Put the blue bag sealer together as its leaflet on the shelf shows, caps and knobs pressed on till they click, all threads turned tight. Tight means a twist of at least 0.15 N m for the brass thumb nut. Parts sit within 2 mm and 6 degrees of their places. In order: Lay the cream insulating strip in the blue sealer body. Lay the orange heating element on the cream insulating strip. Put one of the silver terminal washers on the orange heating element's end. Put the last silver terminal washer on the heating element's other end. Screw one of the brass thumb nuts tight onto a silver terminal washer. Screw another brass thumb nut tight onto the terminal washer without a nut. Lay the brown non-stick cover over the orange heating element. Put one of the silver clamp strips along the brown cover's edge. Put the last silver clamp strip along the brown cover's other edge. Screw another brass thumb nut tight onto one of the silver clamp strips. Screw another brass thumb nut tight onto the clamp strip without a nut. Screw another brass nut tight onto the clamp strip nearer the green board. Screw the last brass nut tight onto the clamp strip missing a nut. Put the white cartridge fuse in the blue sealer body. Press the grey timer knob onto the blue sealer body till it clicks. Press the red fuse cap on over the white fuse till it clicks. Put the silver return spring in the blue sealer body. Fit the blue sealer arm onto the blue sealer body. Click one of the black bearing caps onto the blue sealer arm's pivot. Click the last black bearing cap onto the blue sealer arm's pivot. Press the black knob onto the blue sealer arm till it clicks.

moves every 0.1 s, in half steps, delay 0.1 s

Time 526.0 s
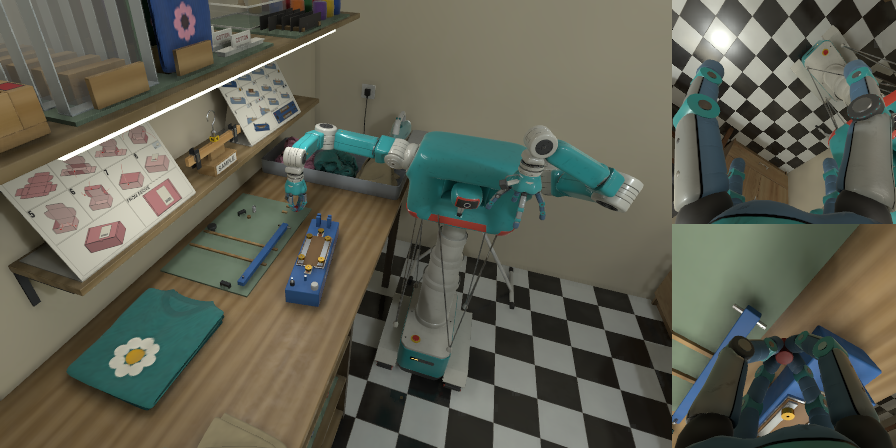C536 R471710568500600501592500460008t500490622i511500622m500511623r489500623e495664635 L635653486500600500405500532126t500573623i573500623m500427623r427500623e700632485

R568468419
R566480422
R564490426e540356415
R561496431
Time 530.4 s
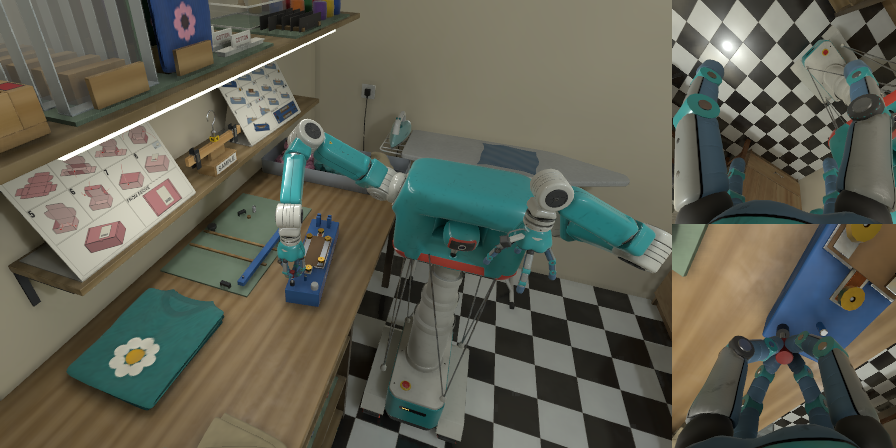C536 R476710476501600500592499461008t500490622i511500622m500511623r489500623e482627542 L615653424500600500405500532126t500573623i573500623m500427623r427500623e680633423

hold
hold
hold
R500498500
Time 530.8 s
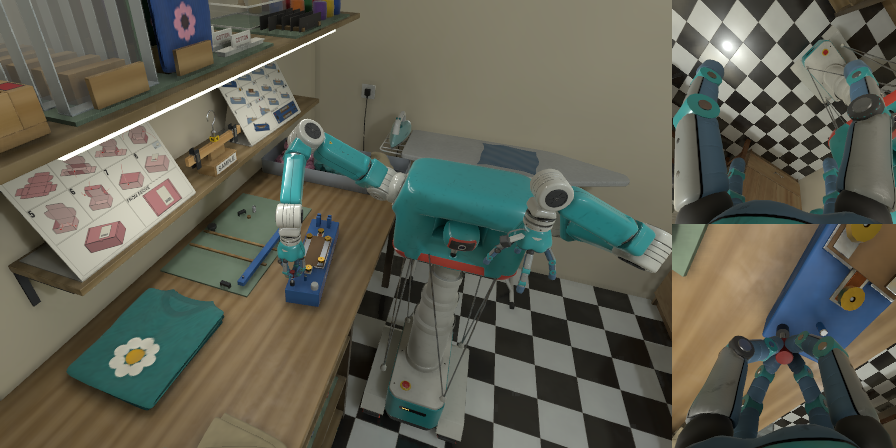C536 R476710476501600500592499461008t500490622i511500622m500511623r489500623e482627542 L615653425500600500405500532126t500573623i573500623m500427623r427500623e680632423

R499498497
hold
hold
R501496503
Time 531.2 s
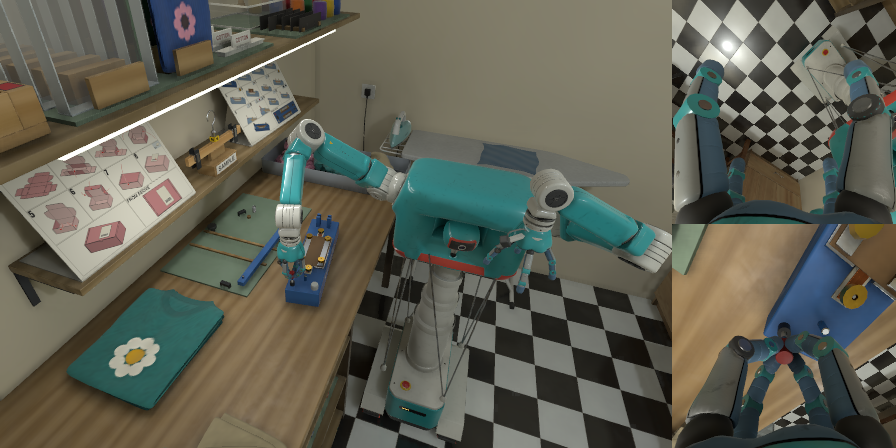C536 R476710475501600500592499461008t500490622i511500622m500511623r489500623e482626541 L615653424500600500405500532126t500573623i573500623m500427623r427500623e680632423

hold
R501500503
R501504503502500501500
R501508503
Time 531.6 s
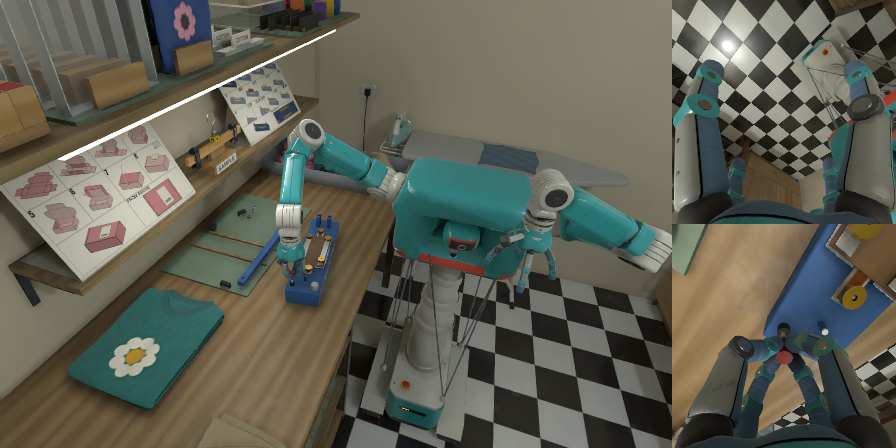C536 R476710475501600501592499461008t500490622i511500622m500511623r489500623e482627541 L615653425500600500405500532126t500573623i573500623m500427623r427500623e680632423

R499508502
R499506502
R501506503
R502506501
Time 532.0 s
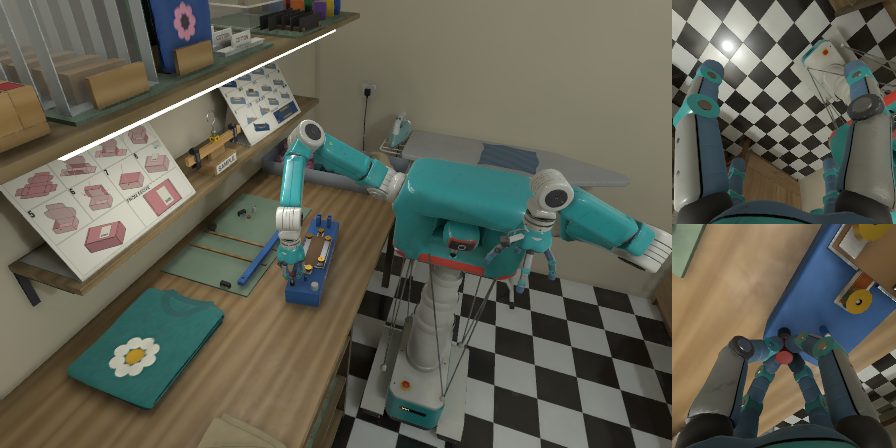C536 R475712476501600501592500461008t500490622i511500622m500511623r489500623e482627540 L614653425500600500405500532126t500573623i573500623m500427623r427500623e680632423

R502506501t500524482i467501472m499464468r534501470
R500506500
R499508502
R501506503
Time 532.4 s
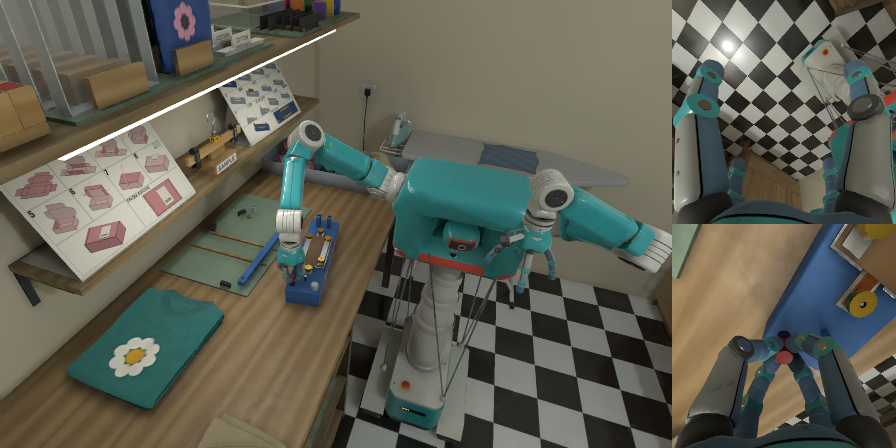C536 R475714475501600501592500461008t500490622i511500622m500511623r489500622e482627539 L614653425500600500405500532126t500573623i573500623m500427623r427500623e680632423

R501506503
hold
R499496502
hold
